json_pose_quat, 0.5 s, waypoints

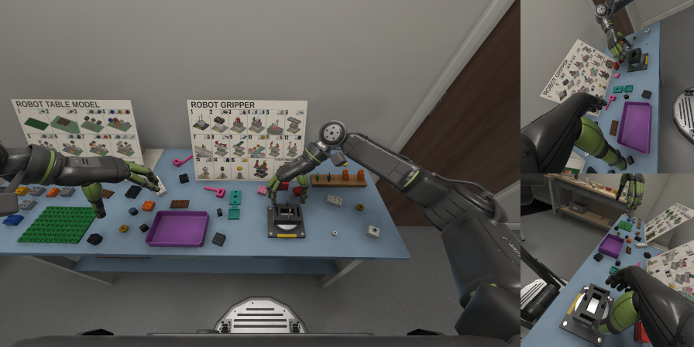R 408 -84 929, -36 1 -93, 0 100 1, 73, tips 15 3 125, 21 91 126, 4 91 126, -12 91 122, -27 90 109. L 337 304 1039, 0 0 -100, -63 77 0, 96, tips 15 12 123, 21 -106 124, 4 -106 125, -13 -107 122, -28 -104 102. Base. Head 0 49. Camera 100 1 1401, 66 0 -75, 0 -100 0
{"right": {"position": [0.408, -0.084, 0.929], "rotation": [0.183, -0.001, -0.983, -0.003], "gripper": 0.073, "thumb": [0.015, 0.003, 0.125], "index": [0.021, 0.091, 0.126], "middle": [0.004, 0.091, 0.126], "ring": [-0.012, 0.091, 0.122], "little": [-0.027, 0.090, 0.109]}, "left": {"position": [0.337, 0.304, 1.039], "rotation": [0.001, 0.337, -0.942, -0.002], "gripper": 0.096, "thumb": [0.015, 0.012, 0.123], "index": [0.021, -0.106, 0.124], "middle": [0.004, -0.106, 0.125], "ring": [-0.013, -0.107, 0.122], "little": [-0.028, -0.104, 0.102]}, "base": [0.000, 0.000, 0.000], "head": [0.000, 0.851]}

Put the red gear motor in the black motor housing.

{"right": {"position": [0.513, -0.084, 0.919], "rotation": [0.025, 0.012, -1.000, 0.005], "gripper": 0.054, "thumb": [0.015, 0.013, 0.125], "index": [0.021, 0.080, 0.125], "middle": [0.004, 0.080, 0.126], "ring": [-0.012, 0.081, 0.122], "little": [-0.028, 0.086, 0.109]}, "left": {"rotation": [0.000, 0.341, -0.940, -0.002]}, "head": [-0.002, 0.850]}
